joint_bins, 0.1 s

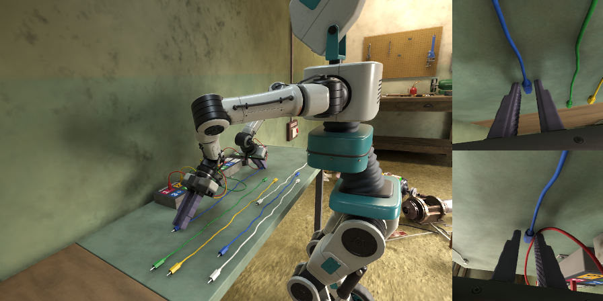R joints 91 -6 -131 75 -86 95 -11, 433 -154 19, 0 -71 -70, 100 0 1, 22. L joints 88 50 -125 103 -128 92 -32, 433 458 17, 8 70 -71, -99 11 0, 22. Torso joints 331. Base. Camera -111 942 450, 55 -79 -27, -83 -56 -7

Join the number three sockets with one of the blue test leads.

128 128 128 128 128 128 128 0 128 128 128 128 128 128 128 1 128 128 128 128
